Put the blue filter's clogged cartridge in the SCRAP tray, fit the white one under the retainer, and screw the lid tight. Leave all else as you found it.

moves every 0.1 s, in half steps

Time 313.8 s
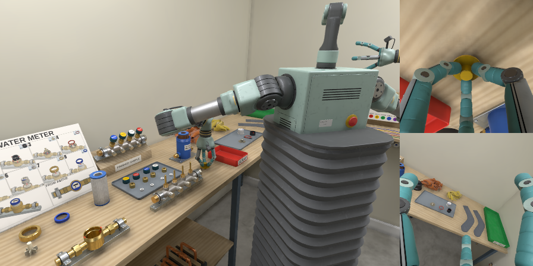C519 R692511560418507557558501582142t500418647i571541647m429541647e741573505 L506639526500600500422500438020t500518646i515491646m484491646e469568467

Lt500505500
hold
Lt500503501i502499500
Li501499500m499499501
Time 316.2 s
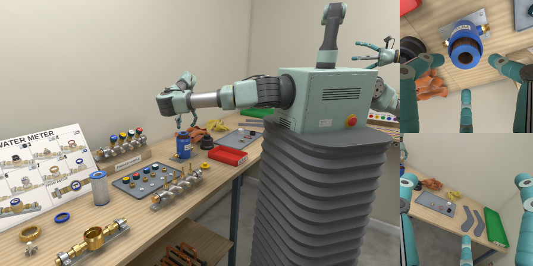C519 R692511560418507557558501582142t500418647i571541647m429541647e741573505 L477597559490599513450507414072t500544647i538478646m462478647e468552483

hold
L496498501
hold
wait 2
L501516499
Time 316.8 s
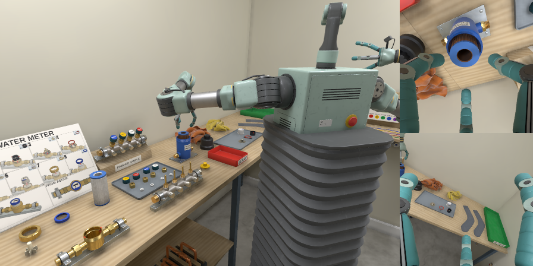C519 R692511560418507557558501582142t500418647i571541647m429541647e741573505 L476597560490599513450507414072t500544647i538478646m462478647e469552484

L501534499e503512503
L501558499
L500570497
L500568497
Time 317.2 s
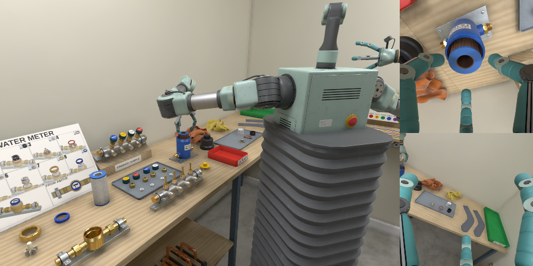C519 R692511560418507557558501582142t500418647i571541647m429541647e741573505 L476603560490599513450507414072t500544647i538478646m462478647e469555484

L500556497
L500536497
hold
hold
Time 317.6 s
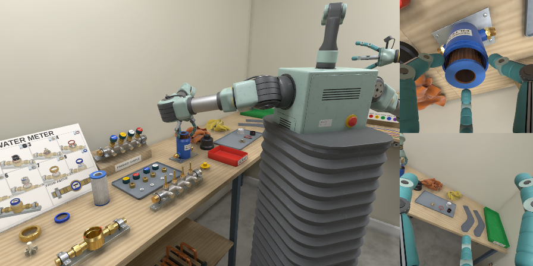C519 R692511560418507557558501582142t500418647i571541647m429541647e741573505 L476611560490599513450507414072t500544647i538478646m462478647e470559483

Lt500496500i496502500m504502500
Lt500488500i490506500m510506500
Lt500488500i490506500m510506500
Lt500488500i490506500m510506500
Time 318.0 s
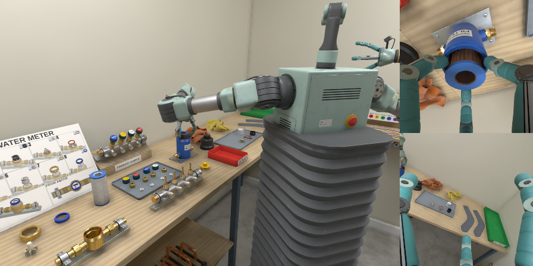C519 R692511560418507557558501582142t500418647i571541647m429541647e741573505 L476611560490599514450507414056t500535647i532482647m469482647e470559483

Lt500499499i498501499m502501499
Lt500494497i491505496m509505496
Lt500488495i483510493m517510493
Lt500485495i480511492m519511492
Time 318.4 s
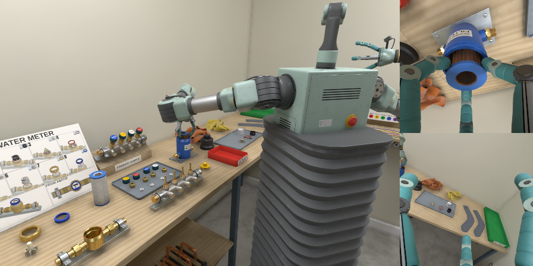C519 R692511560418507557558501582142t500418647i571541647m429541647e741573505 L476611560490599513450507414051t500533646i530483646m471483646e470559483

hold
hold
L501478499
L501458499
L500428497
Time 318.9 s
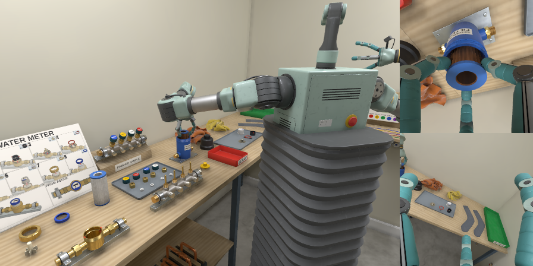C519 R692511560418507557558501582142t500418647i571541647m429541647e741573505 L476608561490599514450507414051t500533646i530483646m471484646e469558483

L500404497
L500378497
L500360497
L503358497
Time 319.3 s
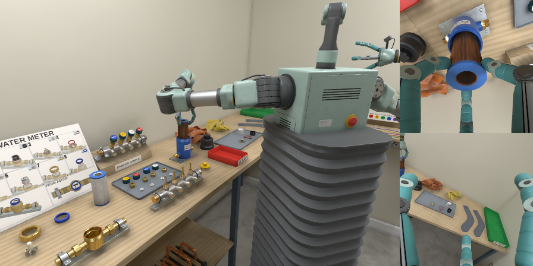C519 R692511560418507557558501582142t500418647i571541647m429541647e741573505 L476591561490599514450507414051t500533646i530483646m471484646e468550484

L511366497500502500500
L537388500501506501500e503432523
L568410503506512506500e505444526
L605436507511518509500e507462527
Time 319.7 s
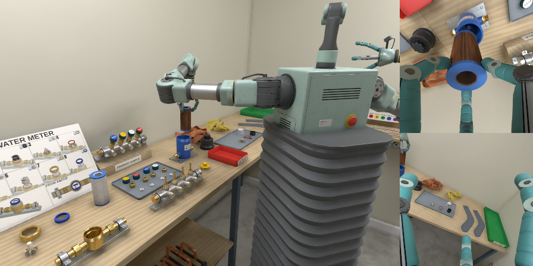C519 R692511560418507557558501582142t500418647i571541647m429541647e741573505 L482574561489598515447507416051t500533646i530483646m471484646e468540487

L631458505517524511500e511484534
Re500500500 L648478500520530511500e515502541
L656488496518536510500
L656496487510540504500
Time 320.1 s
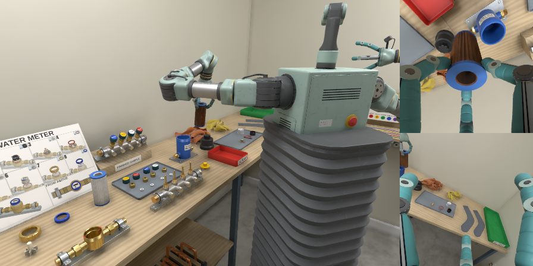C519 R692511560418507557558501582142t500418647i571541647m429541647e741573505 L503571562486595526434511426051t500533646i530483646m471484646e470538492

L654504483500544500500
L649522477489544497500
L640542474480544494500
L622572473477540494500
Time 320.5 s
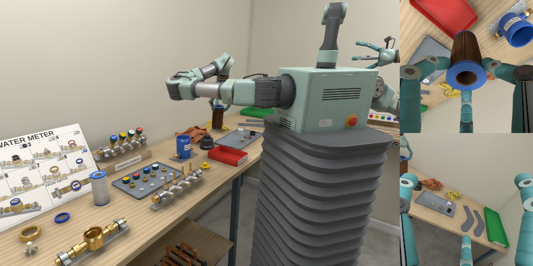C519 R692511560418507557558501582142t500418647i571541647m429541647e741573504 L526574558493597524419508442051t500533646i530483646m471484646e476539503

L601598474479534493500m518509493
L571612478484528496500
L545616483489522497500
L524598487494516497500
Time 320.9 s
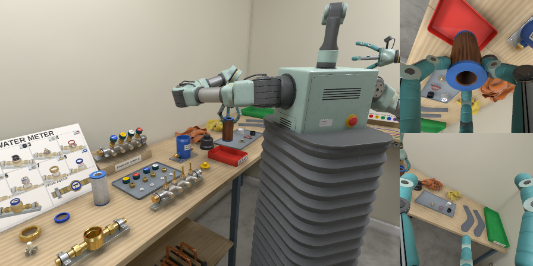C519 R692511560418507557558501582142t500418647i571541647m429541647e741573504 L537591555498599516411505454051t500533646i530483646m471483646e481549509

L511578492
L504548493499506499500
L501524496
hold
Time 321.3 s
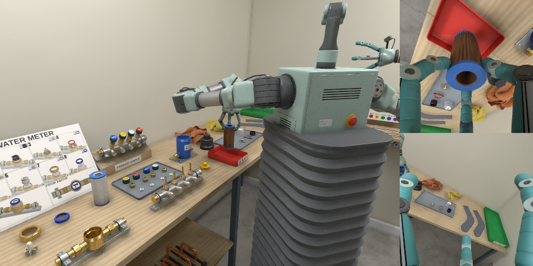C519 R692511560418507557558501582142t500418647i571541647m429541647e741573504 L538599555499599515410506457051t500533646i530483646m471483646e481556508

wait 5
L497498497
hold
hold
L497512497
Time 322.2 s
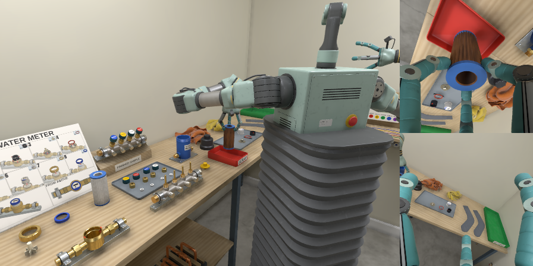C519 R692511560418507557558501582142t500418647i571541647m429541647e741573504 L538600555499599515410505457051t500533646i530483646m471483646e481556508

L497528497
L497550497
L497564497499500501500
L499568496
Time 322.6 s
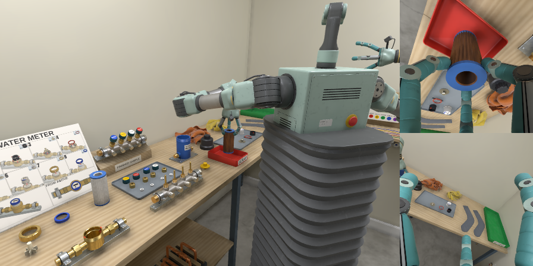C519 R692511560418507557558501582142t500418647i571541647m429541647e741573504 L538607555499599514410505457051t500533646i530483646m471483646e482560507

L500562497
L500550497
L500538497
hold
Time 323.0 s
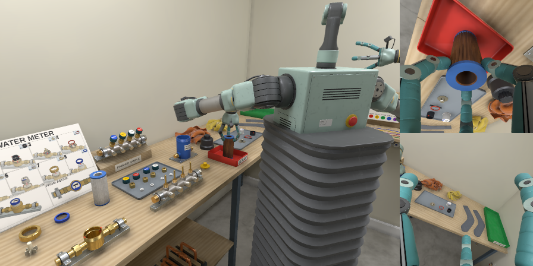C519 R692511560418507557558501582142t500418647i571541647m429541647e741573504 L538615555498599514410505457051t500533646i530483646m471483646e482565505

L499512496
hold
hold
hold
Lt500489497i485508495m514506496
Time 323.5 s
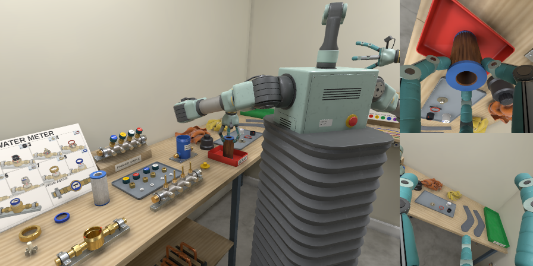C519 R692511560418507557558501582142t500418647i571541647m429541647e741573505 L538616554498599514410505457051t500533646i530483646m471483646e482566505

Lt500496499i495503499m505502499
Lt500501500i501500500m499500500
Lt500502500i502499500m498499500
Lt500503500i503498500m497499500
Lt500504500i503498500m497498500
L499498499t500507500i505496500m495496500
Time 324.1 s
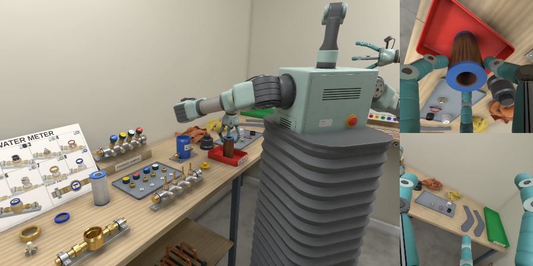C519 R692511560418507557558501582142t500418647i571541647m429541647e741573504 L538616554498599514410505457060t500537646i534481646m467482646e483566505

Li504497500
Lm496498501
Li501499501
L499494499t500503501i502499501m497499501
L499478499
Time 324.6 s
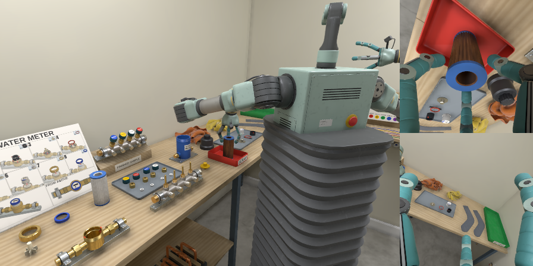C519 R692511560418507557558501582142t500418647i571541647m429541647e741573504 L538616555498599514410505457071t500543647i538478647m462479647e483566505

L499458499t500502500
L497428497501498499500i501499500
L490408496501496499500
L469400494503492500500
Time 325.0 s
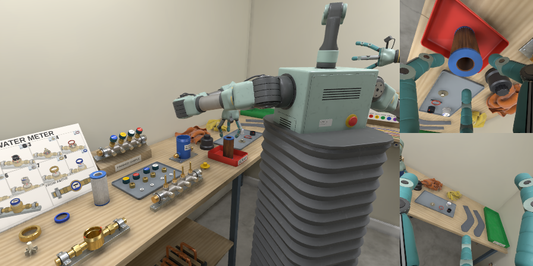C519 R692511560418507557558501582142t500418647i571541647m429541647e741573504 L538606555499599515410505456073t500545646i539478647m462478647e482561506

L444408491503488500500
L408428486503484503500
L381450479506480503500
L360470472507478504500
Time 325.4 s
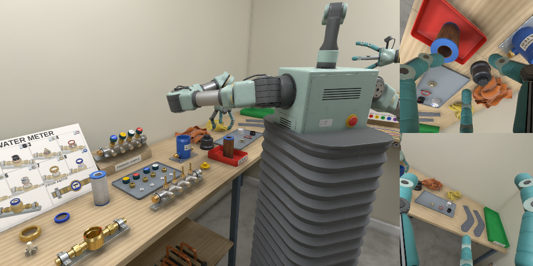C519 R692511560418507557558501582142t500418647i571541647m429541647e741573505 L525596553496599516414505449073t500545646i539477647m461478647e476553500

L352484466508474506500
L350492459510472507500
L352496452511468511500
L355498446513466513500
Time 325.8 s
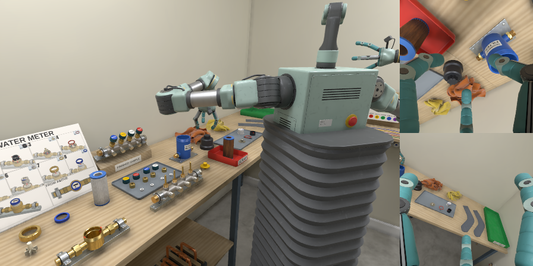C519 R692511560418507557558501582142t500418647i571541647m429541647e741573504 L502594548490597520422505437073t500545646i539477647m461478647e468550483

L358498441514462514500
L361498435515458513500
L362498428515456513500
L366498421513454510500
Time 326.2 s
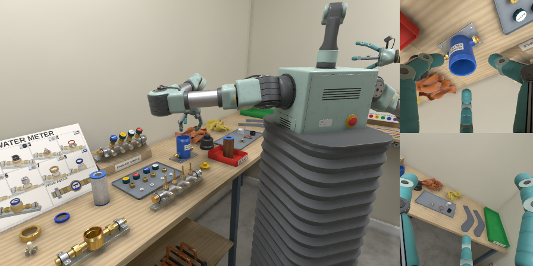C519 R692511560418507557558501582142t500418647i571541647m429541647e741573505 L481595540479595525437506423073t500545646i539477647m461478647e464547464

L369496418510452507500
L374496414508450503500
L376496411507448501500
L381498407507448499500
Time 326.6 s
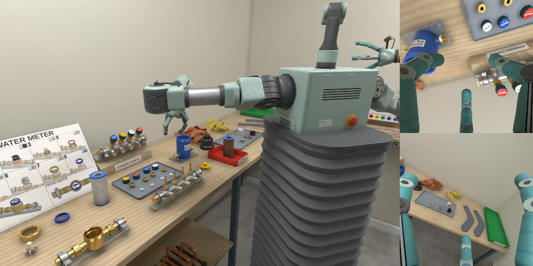C519 R692511560418507557558501582142t500418647i571541647m429541647e741573505 L461595527471593522459509409073t500545646i539477647m461478647e463541447

L383498404506448497500
L386496399504448496500
L389496396503448494500
L392496390501450493500e519464437
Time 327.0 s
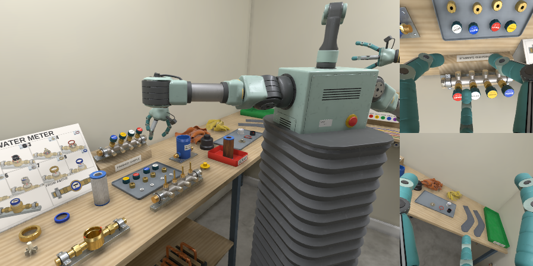C519 R692511560418507557558501582142t500418647i571541647m429541647e741573505 L443595513469594516485512402073t500545646i539477647m461478647e466533435

L395496387502452490500
L398496382502456490500
L401496379500458489500
L405498375497460489500
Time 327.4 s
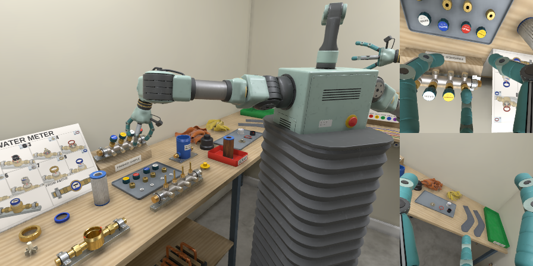C519 R692511560418507557558501582142t500418647i571541647m429541647e741573505 L427594496471595509509512401073t500545646i539477647m461478647e468528426

L409496373497464489500
L412498370497466489500
L416496369499470487500
L419498366499474487500
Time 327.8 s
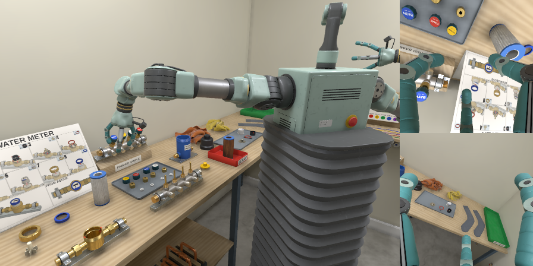C519 R692511560418507557558501582142t500418647i571541647m429541647e741573505 L414595477477597503527509404073t500545646i539477647m461478647e471525421

L423498368499476490500
L430508375500480492500e500506494
L440520391499482493500e499514501
L455532420500486494500e494520508
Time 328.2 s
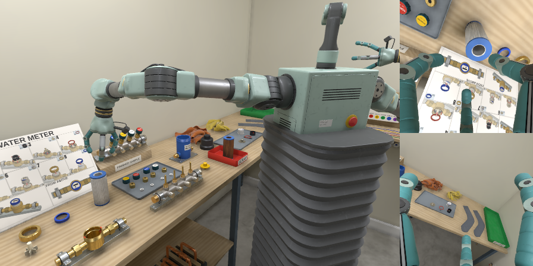C519 R692511560418507557558501582142t500418647i571541647m429541647e741573505 L403596459482598500537507408073t500545646i539477647m461478647e471525420

L474538450500490497500e491518511
L486530474e497514506
L496516487
hold
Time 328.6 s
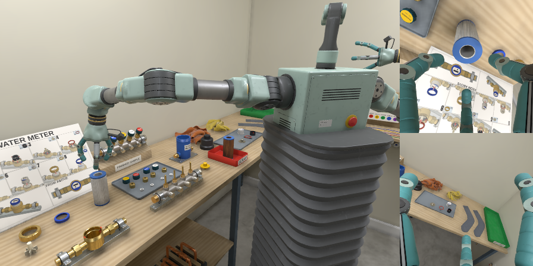C519 R692511560418507557558501582142t500418647i571541647m429541647e741573505 L400601455483598500540507409073t500545646i539477647m461478647e470528421

hold
hold
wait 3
L503498500
L506498500
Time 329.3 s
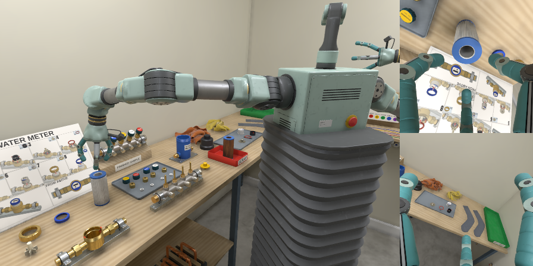C519 R692511560418507557558501582142t500418647i571541647m429541647e741573505 L400601454482598500541507409073t500545646i539477647m461478647e470528421

hold
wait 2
L501496499
hold
hold
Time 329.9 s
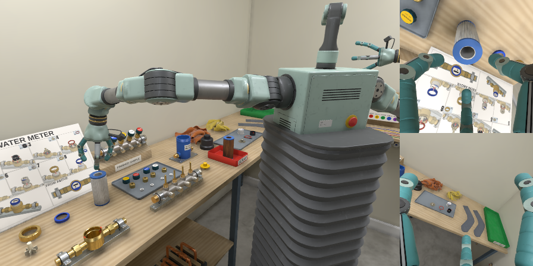C519 R692511560418507557558501582142t500418647i571541647m429541647e741573505 L401601455482598500540507409073t500545646i539477647m461478647e471528421

L503516494
L503536492500502497500
L504560490
L503572494
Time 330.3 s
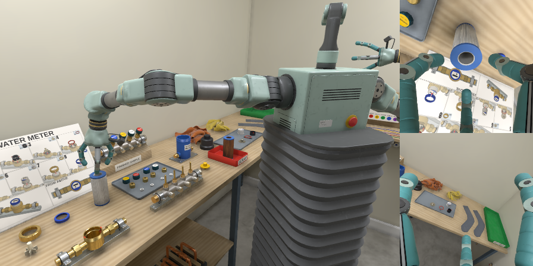C519 R692511560418507557558501582142t500418647i571541647m429541647e741573505 L401607454483599500540507409073t500545646i539477647m461478647e470529421

L504570496
L501558496
L501538496
hold
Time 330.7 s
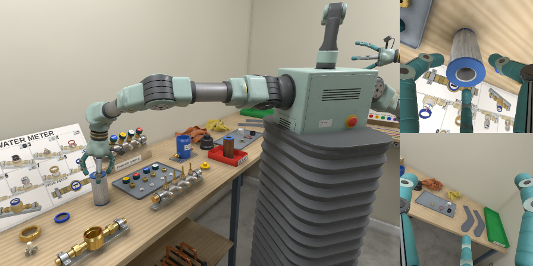C519 R692511560418507557558501582142t500418647i571541647m429541647e741573505 L401616454484599500540506408073t500545646i539477647m461478647e469532424

hold
Lt500496500i496502500m504502500
Lt500488500i490506500m511506500
Li490506500
